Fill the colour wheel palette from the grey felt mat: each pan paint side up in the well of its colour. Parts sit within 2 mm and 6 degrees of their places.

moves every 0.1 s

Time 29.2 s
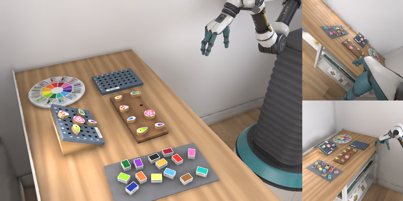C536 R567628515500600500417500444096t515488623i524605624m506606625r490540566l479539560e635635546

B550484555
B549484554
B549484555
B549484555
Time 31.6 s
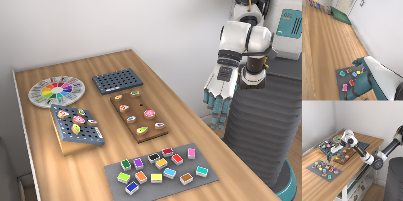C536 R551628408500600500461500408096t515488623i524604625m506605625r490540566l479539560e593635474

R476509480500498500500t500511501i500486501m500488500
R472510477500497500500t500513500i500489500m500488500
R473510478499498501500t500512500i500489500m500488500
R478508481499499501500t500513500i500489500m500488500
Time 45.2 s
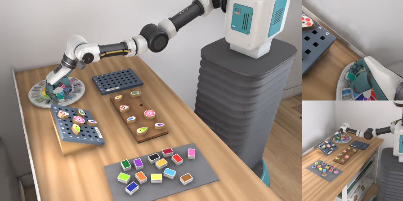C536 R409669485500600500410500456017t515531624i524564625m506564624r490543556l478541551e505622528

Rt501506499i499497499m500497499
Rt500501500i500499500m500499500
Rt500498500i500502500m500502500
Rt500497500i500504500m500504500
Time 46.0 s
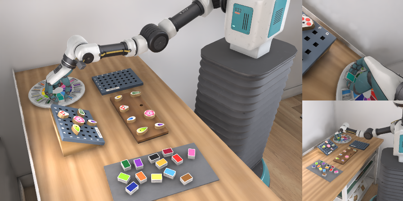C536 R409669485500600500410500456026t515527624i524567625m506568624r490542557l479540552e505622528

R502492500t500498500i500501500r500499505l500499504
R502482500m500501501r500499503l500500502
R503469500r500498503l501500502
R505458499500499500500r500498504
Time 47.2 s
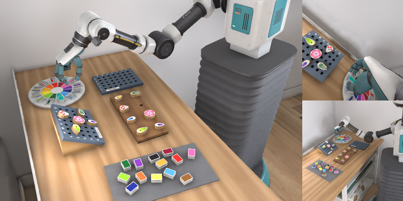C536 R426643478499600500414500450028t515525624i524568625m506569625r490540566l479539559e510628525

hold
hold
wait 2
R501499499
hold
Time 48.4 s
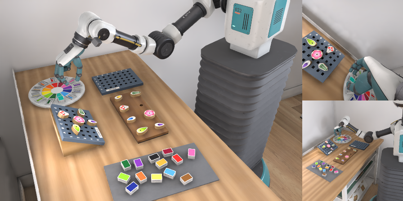C536 R426643476500600500414500449028t515525624i524568625m506569625r490540566l479539559e511628524

B503498526
B504497540
B505496552
B506495560
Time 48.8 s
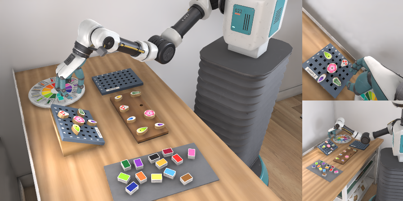C536 R434644452500600500422500438028t515525624i524568625m506569625r490540566l479539559e511628513

B507495566
B507495571
B507495574
B507495571
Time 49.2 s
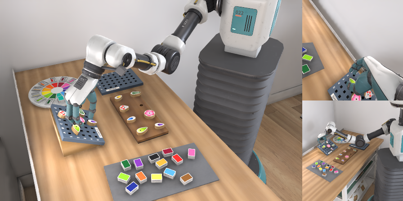C536 R453643416500600500437500422028t515525624i524568625m506569625r490540566l479539559e515628492

B507496567
B506496560
B505496551
B504497540
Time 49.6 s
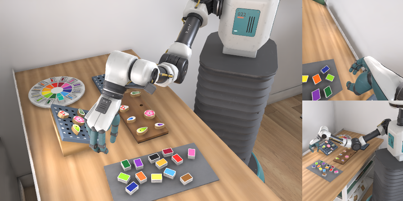C536 R473643391500600500451500413028t515525624i524568625m506569625r490540566l479539559e521628476

B503498527
B501499512
hold
hold
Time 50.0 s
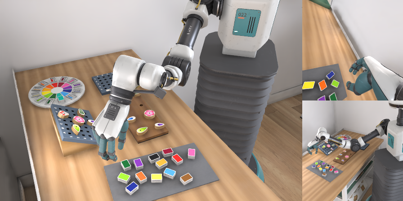C536 R478643386500600500454500411028t515525624i524568625m506569625r490540566l479539559e524628471

R506505503500498500500t500497501i500503501m500502500 B500500500
R510514504500497500500
R511527504500497500500t500498500i500502500
R508535504500497500500
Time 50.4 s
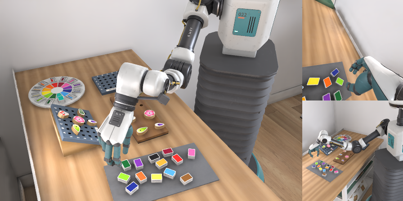C536 R481652388500600500458500409033t515523625i524571625m506571625r490540566l479539559e525633474

R505537503500497500500
R503535502
R501530501
R501524501
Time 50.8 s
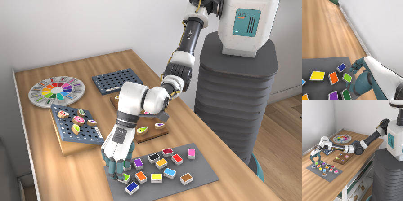C536 R482667388500600500460500408033t515523624i524571625m506571625r490540566l479539559e527639478

R501515501
R502510501
R501505500
R501501500
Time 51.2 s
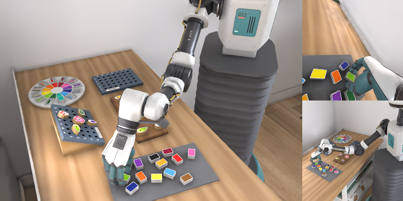C536 R482671388500600500460500408033t515523624i524571625m506571625r490540566l479539559e527640479

hold
R501498501
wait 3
Rt500505500i500496500m500495500
hold
Ri500496500m500495500
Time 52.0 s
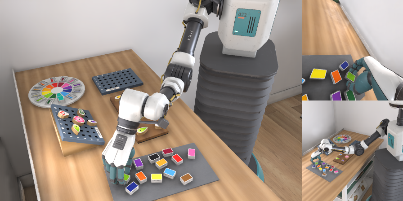C536 R482671388500600500460500408025t515527624i524567625m506567625r490540566l479539559e527640479

Rt500504500i500495500m500495500
Rt500503500
Rt500503499i499499500m500498499
Rt501509498i499497499m500496498r500500498l500500498
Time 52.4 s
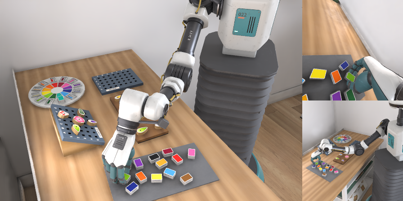C536 R482671388500600500460500408020t515529624i524565625m506564625r490540566l479539559e527640479

Rt502515496i499494498m500493497r500500497
R501492501t501514496i499493498l500500497
R501480501t501514496i499492498m500492497r500500497
R501467501t501513496r500500497l501501498
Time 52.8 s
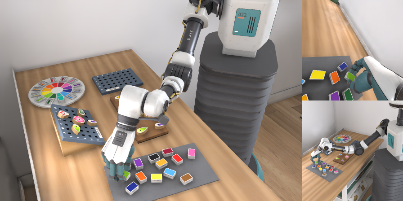C536 R482666388500600500460500408017t515531624i523564625m506563625r490540562l479540556e527640479

R501457501500502500500t501512496i499493498l501501498
R496459506500508500500t500511497i499494498m500494498r500500497l501501498
R488467514500514500500l500500498
R480479525501518500500t500510498i500495499r500501497l500500498
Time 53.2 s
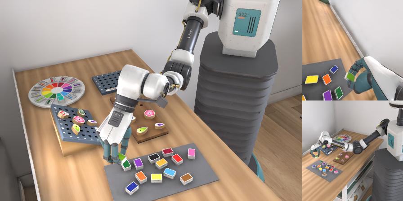C536 R479653391500600500450500413017t515531624i523563625m507563625r490540559l479541554e525636476

R473483532500520500500i500496499m499495498l500500498
R468487536500520500500
R464489540500519500500t501509497r499501499l500501498
R463490542500519500500t501508498i499497499m500496499r499501499
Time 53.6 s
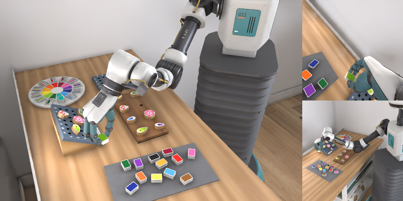C536 R463647407500600500425500434018t515530624i524563625m506563625r490541557l479541551e518639482

R463492543500518500500t501507498
R463493542501517500500r500502499
R463494542501517500500
R463495542500517500500
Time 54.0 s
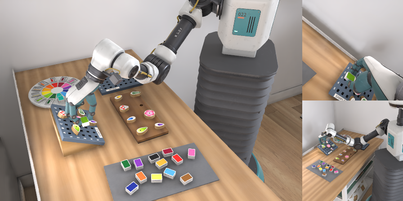C536 R447645424500600500411500455018t515530624i523564625m506563625r490543556l478542551e506639493

R462496543500517500500
R463496543501516500500
R463497543501516500500
R463498542500517500500
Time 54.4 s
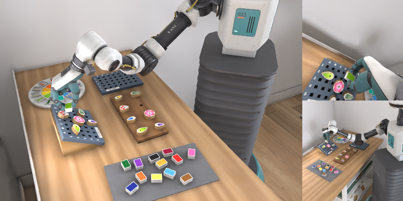C536 R430645442501600500403501478018t515530624i523564625m506563625r490543556l478542551e494636505

R462499543500517501500
R463500543500517501500
R463500543500517500500
R463501542500517500500
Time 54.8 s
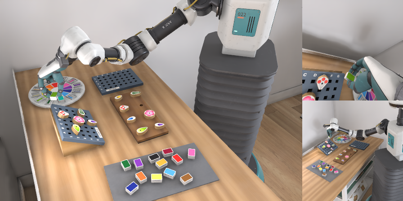C536 R413646460501600500400501503018t515530624i523564625m506563625r490543556l478542551e485631516

R463502542500518500500
R463504542501519500500
R464505541501519501500
R467507538500519501500
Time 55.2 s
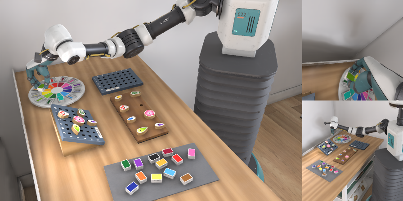C536 R396648477501600500405501530018t515530624i523564625m506563625r490543556l478542551e480625520

R471508534500520501500
R478512527500519501500
R488518516501516501500
R495523508501511501500
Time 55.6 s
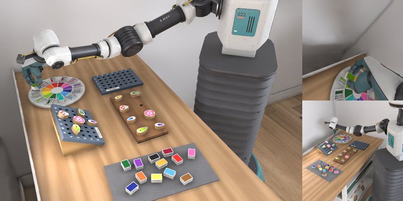C536 R387655486501600500415501553018t515530624i523564625m506563625r490543556l478542551e479619513

R500528502
R502526501
R503520501500500500500
R503511501t499508498i500497499
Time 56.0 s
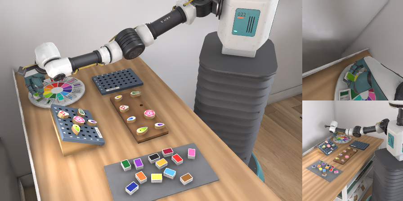C536 R387666487501600500417501555018t515530624i523564625m506563625r490543556l478542551e481620509

R503504500
R503500501
hold
hold
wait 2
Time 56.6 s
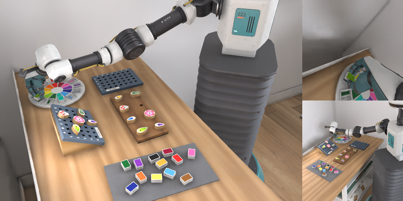C536 R387667486501600500417500555018t514530624i524564625m506563626r490543556l478542551e481620509

hold
R504497501
hold
hold
Rt501508498
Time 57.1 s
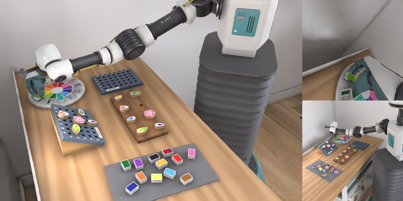C536 R387667486500600500417500555018t514530624i524564625m506563626r490543556l478542551e481621509

hold
hold
R503499503500499500500
R504500503500498500500
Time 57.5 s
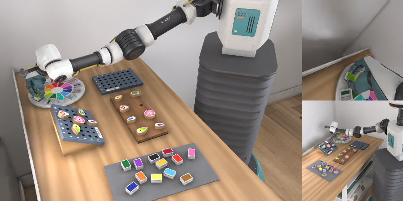C536 R387667486501600500416500555018t514530624i524564625m506563626r490543556l478542551e481621510

R503501503
R502501502
R502501502
R503500501
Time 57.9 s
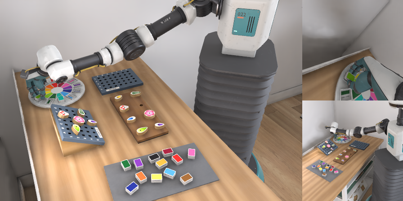C536 R387669487501600500416501554018t514530624i524564625m506563625r490543556l478542551e481622511

hold
hold
hold
Rt501504499i500499500m500498499
Rt500499500i500499500m500499500
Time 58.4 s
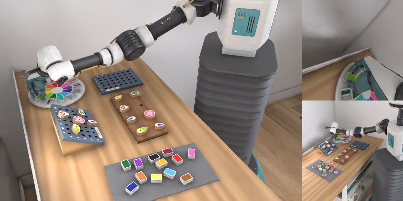C536 R387669487501600500416500554019t515530624i524564625m506563626r490543556l478542551e482623511

Rt500498500i500502500m500502500
Rt500496500i500504500m500504500
Rt500497500m500504500
Ri500502500m500504500r500499501l500500501
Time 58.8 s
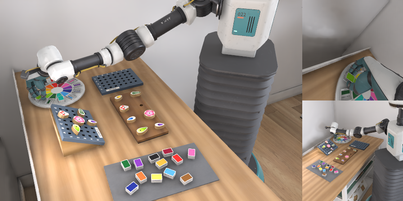C536 R387669487501600500416500554025t515526624i524567625m506567626r490543556l478542551e482623511

Rr500498503l500499503
Rt500499500r500497505l501497504
R502492502i500501500r500498506l501498505
R502482502r500500504l500499503
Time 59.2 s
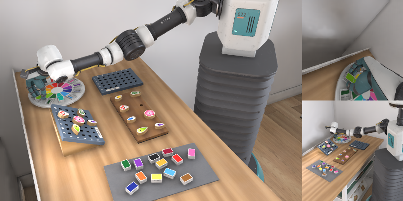C536 R387667487501600500416500554028t514525624i524568625m506569626r490540562l479539556e481622511

R504470500500497500500r500500502l500500502
R507460497500492500500r500500502l500500502
R512459492499488501500r500500502
R517466485499484501500r500500502
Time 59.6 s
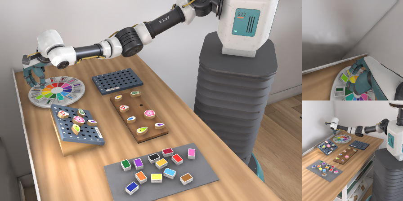C536 R390653484499600500409500542029t514525624i524569625m506569626r490540564l478539558e479622518

R524474478500481500500r500500502l500500502
R528479472500481499500
R532484469500482500500
R535488465500482500500
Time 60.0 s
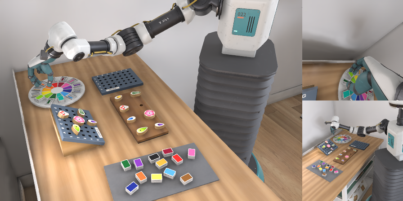C536 R402645472499600500401499516029t514525624i524569625m506569626r490540566l478539560e479625524

R534491466500484500500
R529493470499488499500
R523495477499492499500
R516497485500495500500
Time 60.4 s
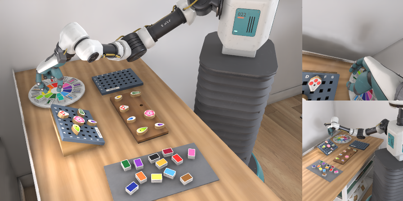C536 R414643461500600500400500500029t514525624i524569625m506569626r490540566l478539560e482629520

R510498492500497500500
R505498497
hold
hold
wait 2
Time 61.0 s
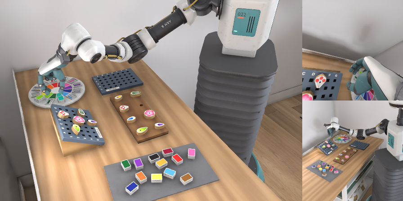C536 R415643459500600500400500498029t514525624i524569625m506569626r490540566l478539560e483630519

R500498500
hold
hold
hold
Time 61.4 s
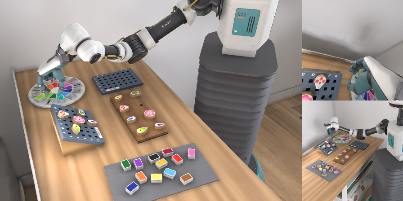C536 R415643459500600500400500498029t514525624i524569625m506569626r490540566l478539560e483630518

B499503504
B497512515
B493525530
B489538544
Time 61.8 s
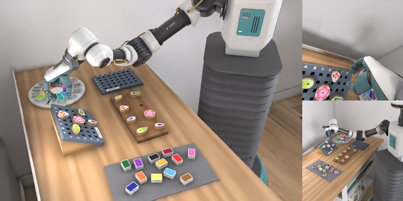C536 R427644447501600500400501492029t514525624i524569625m506569626r490540566l478539560e490630513

B486547555
B484553562
R500499502 B483555565
B483554564
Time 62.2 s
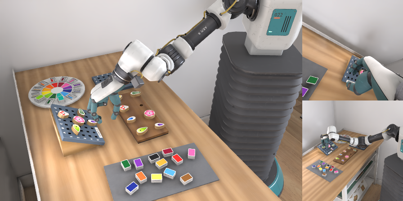C536 R472643419500600500404500473029t514525624i524569625m506569626r490540566l478539560e519630496

B485548558
B487541549
B491530537
B495517521
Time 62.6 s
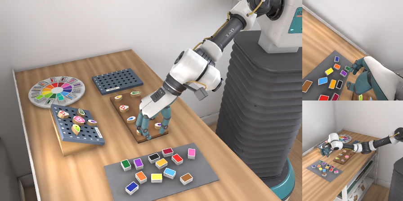C536 R506643404500600500408500460029t514525624i524569625m506569626r490540566l478539560e545630486

hold
hold
hold
hold
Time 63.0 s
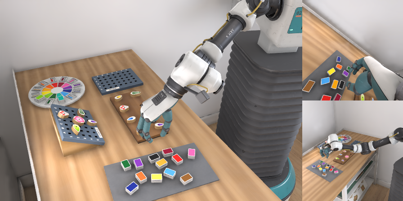C536 R505644403500600500408500460029t514525624i524569625m506569626r490540566l478539560e547630485

hold
hold
hold
hold
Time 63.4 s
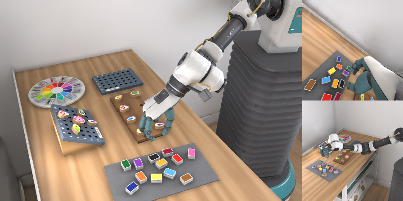C536 R507643404500600500408500460029t514525624i524569625m506569626r490540566l478539560e547630485

hold
hold
R505501500500497500500t501496500i500504500m500504499
R508506499500493500500t501494500i500506500m500506499
